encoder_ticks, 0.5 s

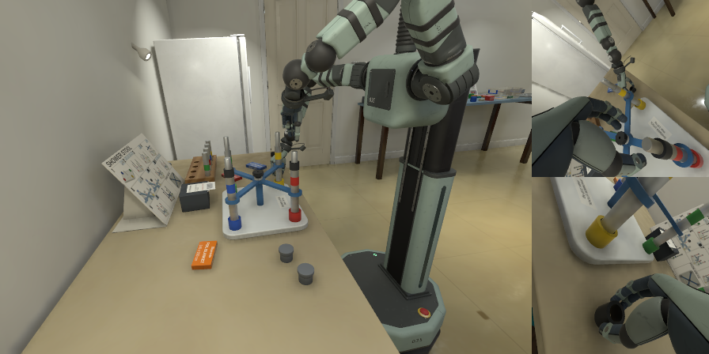R joints 97 62 25 105 -5 12 -90, 424 -309 33, -1 0 -100, 88 47 -1, 25, tips 13 20 105, 20 59 106, 5 58 105, -9 34 50. L joints 144 13 10 104 -27 -40 -74, 457 92 322, -2 1 -100, 4 100 1, 45, tips 13 -10 104, 20 -69 105, 5 -68 105, -8 -33 55. Torso joints 752. Base. Camera 665 840 521, -14 -91 -40, -98 17 -5
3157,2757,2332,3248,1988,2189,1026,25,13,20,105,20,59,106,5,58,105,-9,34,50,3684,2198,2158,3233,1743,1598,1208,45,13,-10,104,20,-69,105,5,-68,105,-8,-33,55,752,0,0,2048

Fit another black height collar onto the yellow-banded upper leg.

3399,2824,2298,3372,2178,2164,1040,10,14,31,102,20,52,104,5,53,104,-9,34,48,3684,2198,2158,3233,1743,1599,1207,45,12,-11,104,20,-69,105,5,-68,105,-8,-33,55,753,0,0,2048
